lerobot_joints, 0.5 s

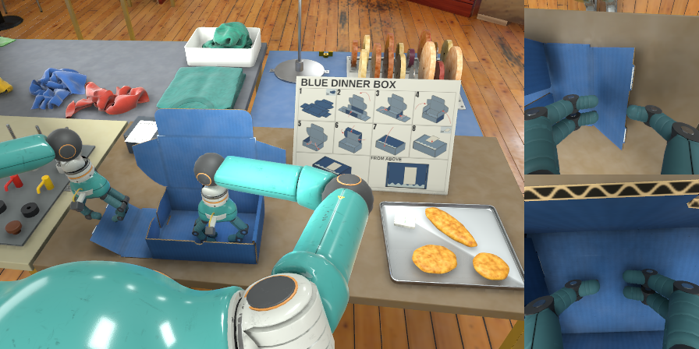R joints 85 40 -71 97 76 -86 -16, 462 -59 2, 1 1 -100, 0 100 1, 28, tips 0 -23 129, 12 21 130, -12 22 130. L joints 81 70 -67 104 91 -77 -40, 481 228 51, 1 -13 -99, 2 99 -13, 34, tips 0 27 129, 12 -24 131, -12 -24 131. Torso joints 450. Base. Camera -206 -256 805, 75 10 -65, 9 -100 -5
{"right_j1.pos": 84.5, "right_j2.pos": 40.1, "right_j3.pos": -71.0, "right_j4.pos": 97.1, "right_j5.pos": 76.3, "right_j6.pos": -85.9, "right_j7.pos": -15.9, "right_grip.pos": 22, "right_thumb_x.pos": 0.0, "right_thumb_y.pos": -23.2, "right_thumb_z.pos": 129.2, "right_index_x.pos": 11.5, "right_index_y.pos": 21.5, "right_index_z.pos": 130.2, "right_middle_x.pos": -11.5, "right_middle_y.pos": 21.7, "right_middle_z.pos": 130.3, "left_j1.pos": 80.5, "left_j2.pos": 69.8, "left_j3.pos": -67.0, "left_j4.pos": 103.9, "left_j5.pos": 90.6, "left_j6.pos": -76.6, "left_j7.pos": -39.7, "left_grip.pos": 27, "left_thumb_x.pos": 0.0, "left_thumb_y.pos": 27.3, "left_thumb_z.pos": 129.4, "left_index_x.pos": 11.5, "left_index_y.pos": -24.4, "left_index_z.pos": 130.8, "left_middle_x.pos": -11.5, "left_middle_y.pos": -24.1, "left_middle_z.pos": 131.1, "t1.pos": 450.5, "forward.pos": 0.0, "left.pos": 0.0, "turn_left.pos": 0.0}

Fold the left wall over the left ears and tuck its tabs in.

{"right_j1.pos": 84.0, "right_j2.pos": 39.7, "right_j3.pos": -71.5, "right_j4.pos": 96.4, "right_j5.pos": 75.7, "right_j6.pos": -85.3, "right_j7.pos": -16.1, "right_grip.pos": 26, "right_thumb_x.pos": 0.0, "right_thumb_y.pos": -23.2, "right_thumb_z.pos": 131.2, "right_index_x.pos": 11.5, "right_index_y.pos": 27.6, "right_index_z.pos": 133.5, "right_middle_x.pos": -11.5, "right_middle_y.pos": 25.7, "right_middle_z.pos": 133.3, "left_j1.pos": 84.1, "left_j2.pos": 65.5, "left_j3.pos": -66.2, "left_j4.pos": 104.9, "left_j5.pos": 91.0, "left_j6.pos": -79.3, "left_j7.pos": -34.0, "left_grip.pos": 19, "left_thumb_x.pos": 0.0, "left_thumb_y.pos": 17.6, "left_thumb_z.pos": 128.0, "left_index_x.pos": 11.5, "left_index_y.pos": -24.0, "left_index_z.pos": 131.3, "left_middle_x.pos": -11.5, "left_middle_y.pos": -24.4, "left_middle_z.pos": 130.6, "t1.pos": 449.3, "forward.pos": 0.0, "left.pos": -0.2, "turn_left.pos": 0.0}
